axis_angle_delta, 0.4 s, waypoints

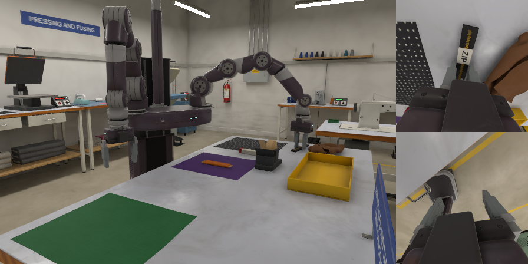R 251 -328 905, 0 0 -100, 0 -100 0, 94. L 435 513 876, 0 -1 -100, 98 21 0, 28. Base. Camera 1190 -677 1195, -79 59 -19, 60 80 0

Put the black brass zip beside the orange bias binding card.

right position: 0.0 0.0 0.0; rotation: 0.56 -0.83 0.03 0.1
left position: -0.5 -1.2 5.7; rotation: 0.12 -0.16 -0.98 1.0; gripper: 2.5
base: 0.0 0.0 0.0
